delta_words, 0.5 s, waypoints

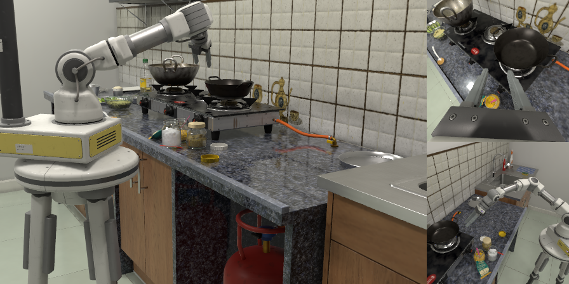R -42 139 1972, 8 67 74, 92 23 -31, 44. Camera 1276, 0 23 97, 100 -1 0

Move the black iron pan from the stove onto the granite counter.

R right 7 up 13 away 20 tipnear 4 ccw 14 tipright 18
